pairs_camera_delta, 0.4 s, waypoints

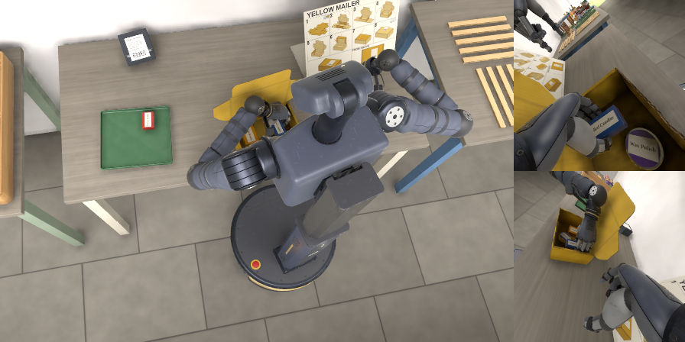R 322 -305 1583, -6 36 93, -99 -17 1, 49, tips 15 3 125, 15 90 126, 6 44 74, -10 40 66, -21 39 60. L 82 -183 1669, -6 34 94, -93 33 -18, 39, tips 15 -18 124, 20 -72 125, 4 -73 126, -13 -72 121, -27 -90 109. Base. Camera 1534, 6 -35 -94

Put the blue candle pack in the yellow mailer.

R: position x=-1 y=+0 z=-1 grip=-1 thumb thumb_x=+0 thumb_y=+0 thumb_z=+0 index index_x=+0 index_y=+0 index_z=+0 middle middle_x=+0 middle_y=+0 middle_z=-1 ring ring_x=+0 ring_y=+0 ring_z=-1 little little_x=+0 little_y=+0 little_z=-1 | L: position x=-1 y=+7 z=+19 rotation rx=+0.1 ry=+0.0 rz=+0.0 grip=-14 thumb thumb_x=+0 thumb_y=-1 thumb_z=+0 index index_x=+0 index_y=+0 index_z=+0 little little_x=+0 little_y=+0 little_z=+0 | base forward=+0 left=+0 turn_left=+0.0
